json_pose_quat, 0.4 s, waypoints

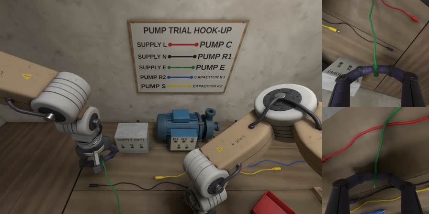R 265 -124 789, 13 -7 -99, 44 90 0, 4, tips 0 -11 128, 0 10 129. L 360 198 933, 13 7 -99, -48 88 0, 5, tips 0 12 130, 0 -10 130. Base. Head 0 40. Camera 103 0 1393, 76 0 -65, 0 -100 0
{"right": {"position": [0.265, -0.124, 0.789], "rotation": [0.071, 0.226, 0.971, -0.017], "gripper": 0.004, "thumb": [0.000, -0.011, 0.128], "index": [0.000, 0.010, 0.129]}, "left": {"position": [0.360, 0.198, 0.933], "rotation": [0.073, -0.247, 0.966, 0.018], "gripper": 0.005, "thumb": [0.000, 0.012, 0.130], "index": [0.000, -0.010, 0.130]}, "base": [0.000, 0.000, 0.000], "head": [-0.001, 0.699]}

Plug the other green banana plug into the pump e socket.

{"right": {"position": [0.266, -0.117, 0.843], "rotation": [0.071, 0.218, 0.973, -0.016], "gripper": 0.000, "thumb": [0.000, 0.002, 0.121], "index": [0.000, -0.011, 0.116]}, "left": {"position": [0.358, 0.189, 0.937], "rotation": [0.072, -0.241, 0.968, 0.017], "gripper": 0.000, "thumb": [0.000, 0.003, 0.125], "index": [0.000, 0.005, 0.120]}}
